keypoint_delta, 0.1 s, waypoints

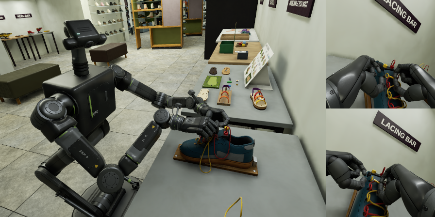R 179 473 627, 72 67 -16, 56 -71 -43, 0, tips 17 39 106, 19 53 108, 7 44 63, -10 42 56, -22 42 51. L 201 472 670, -11 35 -93, -91 34 23, 5, tips 18 -33 107, 18 -61 108, 6 -44 74, -10 -40 66, -22 -39 59. Base. Camera 607, -3 47 88, 100 6 0

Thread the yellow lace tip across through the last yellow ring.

R505500502499501506501500508t501506497i501495497m500500500r500500500l500500500 L497499494496504502504501500t500501501i500500500m500500500r500500500l500501500 B500500500
